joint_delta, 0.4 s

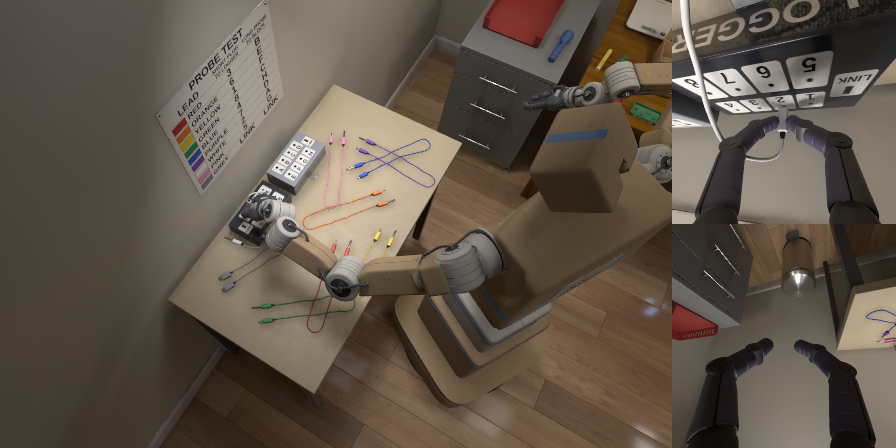R joints 120 69 -113 139 -61 -27 54, 427 -319 164, 67 12 -73, -17 98 1, 24, tips 0 -21 146, 0 20 147. L joints 39 45 5 62 -50 -44 -35, 573 608 72, 68 20 -71, -32 95 -4, 5, tips 0 10 145, 0 -12 146. Torso joints 451. Base. Camera -181 687 1389, 39 -19 -90, -47 -88 -2

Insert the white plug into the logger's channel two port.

R502501500504498500502501i500500500 L499499497496503502498495t500478488i500535478 B500500500
